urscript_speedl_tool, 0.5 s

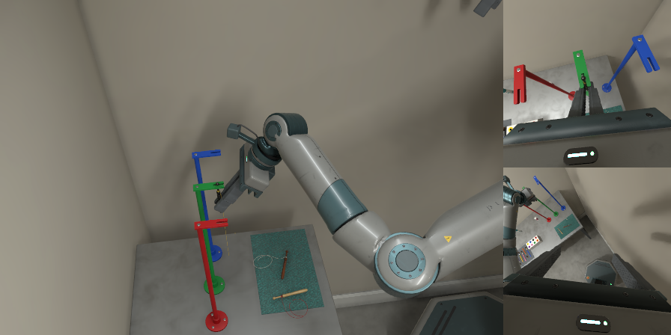R 497 460 978, -41 91 -2, 55 26 79, 128. L -105 802 727, -57 82 0, -1 0 100, 8. Camera 1137, -3 69 73, 100 4 0

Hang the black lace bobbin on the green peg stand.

speedl(in_tool([0.000, 0.000, 0.000, 0.00, 0.00, 0.00]), a=5) # right
rq_move(0) # right
speedl(in_tool([0.000, 0.000, -0.001, 0.01, 0.00, -0.01]), a=5) # left
rq_move(184) # left
